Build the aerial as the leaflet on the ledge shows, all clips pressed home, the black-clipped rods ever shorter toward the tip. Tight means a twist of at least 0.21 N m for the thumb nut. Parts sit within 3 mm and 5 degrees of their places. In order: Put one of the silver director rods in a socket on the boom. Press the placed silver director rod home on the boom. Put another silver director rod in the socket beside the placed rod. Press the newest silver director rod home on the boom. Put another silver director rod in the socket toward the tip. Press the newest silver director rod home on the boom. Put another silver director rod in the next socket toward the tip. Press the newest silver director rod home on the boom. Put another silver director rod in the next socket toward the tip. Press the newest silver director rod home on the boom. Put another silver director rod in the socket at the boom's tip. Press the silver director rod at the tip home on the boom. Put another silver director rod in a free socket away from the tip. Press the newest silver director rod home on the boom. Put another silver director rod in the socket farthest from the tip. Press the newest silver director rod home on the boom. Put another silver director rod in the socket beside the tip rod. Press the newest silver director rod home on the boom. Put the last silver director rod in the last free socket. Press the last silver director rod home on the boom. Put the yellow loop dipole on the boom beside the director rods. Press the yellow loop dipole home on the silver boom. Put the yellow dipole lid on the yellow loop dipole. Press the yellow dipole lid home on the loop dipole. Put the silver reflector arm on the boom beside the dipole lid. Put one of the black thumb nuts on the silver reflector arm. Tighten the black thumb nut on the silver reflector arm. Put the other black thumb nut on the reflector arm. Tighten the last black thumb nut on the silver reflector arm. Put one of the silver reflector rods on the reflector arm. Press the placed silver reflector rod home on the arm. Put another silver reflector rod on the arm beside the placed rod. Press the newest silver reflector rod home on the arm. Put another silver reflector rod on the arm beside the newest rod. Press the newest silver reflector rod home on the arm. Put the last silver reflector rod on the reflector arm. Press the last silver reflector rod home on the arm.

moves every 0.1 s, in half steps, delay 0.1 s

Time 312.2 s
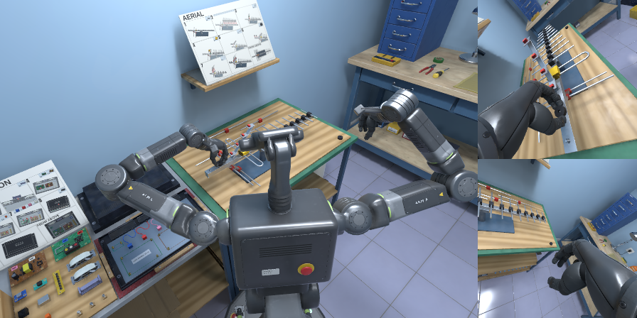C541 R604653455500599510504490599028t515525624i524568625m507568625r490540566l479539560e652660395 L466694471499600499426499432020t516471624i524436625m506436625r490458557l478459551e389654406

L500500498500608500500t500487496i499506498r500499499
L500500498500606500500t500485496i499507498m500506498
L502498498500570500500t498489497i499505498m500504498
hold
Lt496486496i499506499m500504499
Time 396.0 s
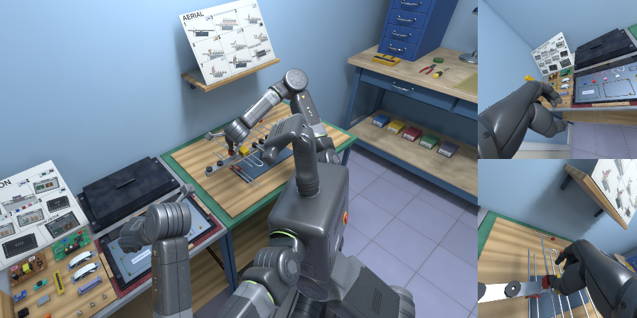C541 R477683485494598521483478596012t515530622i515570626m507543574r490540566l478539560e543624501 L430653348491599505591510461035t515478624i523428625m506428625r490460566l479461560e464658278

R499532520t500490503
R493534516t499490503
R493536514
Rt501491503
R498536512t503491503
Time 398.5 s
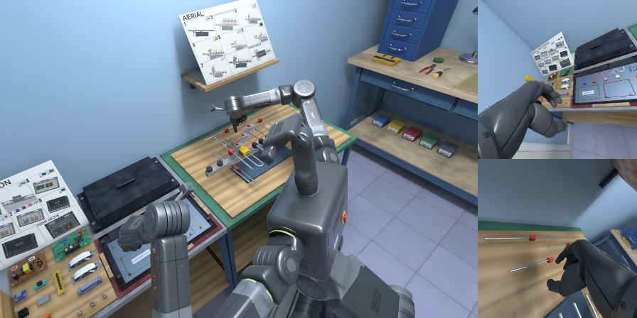C541 R484699543501600505518495598023t515520625i515573626m507543574r490540566l478539560e558645517 L429653349491600504591510461035t515478624i523428625m506428625r490460566l479461560e464659278

R535548573496522502500e509542514
R532542559498520502500e506534510
R526536545498516500500
R519530533500510500500
R513524518500506502500
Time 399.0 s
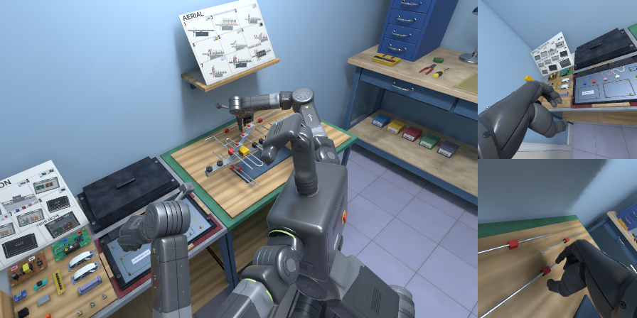C541 R492712561501600500537499593023t515520625i515573626m507543574r490540566l478539560e559654520 L429653349491600504591510461035t515478624i523428625m506428625r490460566l479461560e463659278

R508518508
hold
R500500500
hold
hold
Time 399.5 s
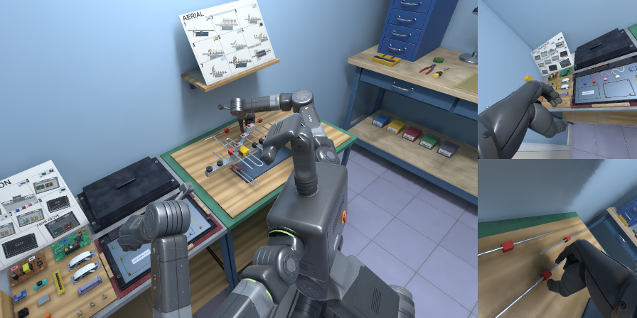C541 R494716564500600500540500592023t515520625i515573626m507543574r490540566l478539560e560656520 L429653349491600504591510461035t515478624i523428625m506428625r490460566l479461560e463659278

hold
hold
R502498498
hold
R502498498
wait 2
R502510498
R502520496
R502528496498500498500
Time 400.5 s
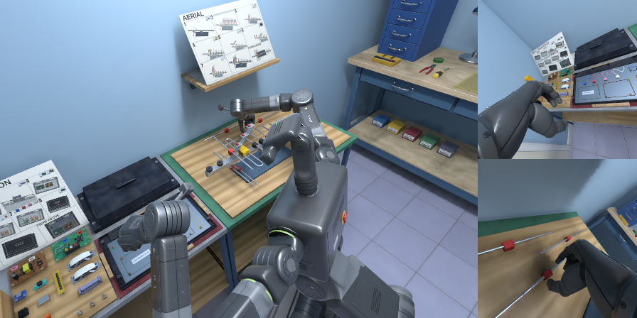C541 R493718563500600500540500592023t515520625i515573626m507543574r490540566l478539560e560656520 L429653349491600504591510461035t515478624i523428625m506428625r490460566l479461560e463659278

R500528496
R500524498500500500500e498516502
R502520498t500503500i500496500e500520504
R502514500t500505500i500494500
R502510500t500505500i500494500
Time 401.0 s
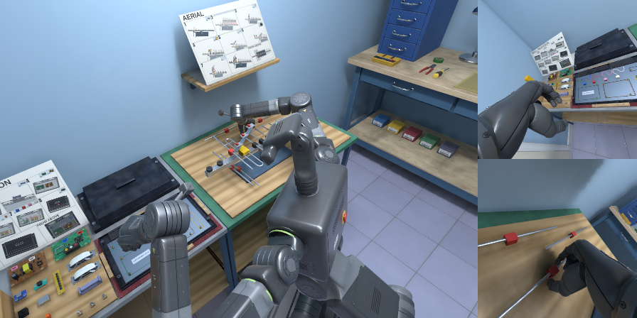C541 R493725563501600500540500592021t515522625i515571626m507543574r490540566l478539560e559660521 L429653349491600504591510461035t515478624i523428625m506428625r490460566l479461560e464659278

Rt500505500i500494500
R502500498t500505500i500494500
Rt500506500i500494500
Rt500504499i500495499
Rt500509497i501491497m500500498r500500498l500501498
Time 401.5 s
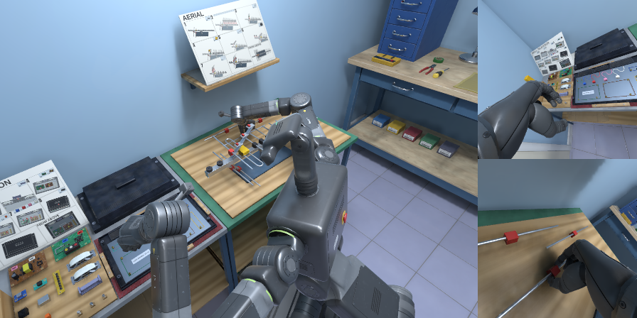C541 R493726563501600500540500592013t515526625i515565626m507543574r490540566l478539560e559661521 L429653349491600504591510461035t515478624i523428625m506428625r490460566l479461560e463659278

Rt501513496i502486495m500500497r500500497l501500497
Rt501514496m500500497r500500497l501501497
R502494498t501515496i502487496m500500497r500500497l501501497
R502488498m500500497r500500497
R500478498m500500497r500500497l500500498
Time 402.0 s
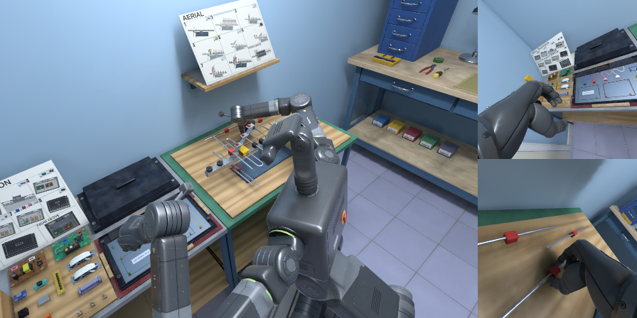C541 R493726563501600500540500592012t515527624i515564625m507544571r490540562l479540556e559661521 L429653349491600504591510461035t515478624i523428625m506428625r490460566l479461560e463659278

R500468496500498500500
R500458490500494500500m500500497r500501497l500500498
R499450486500490500500
R497440480500486500500m500500497r500501498l500501498
R495432472500482500500
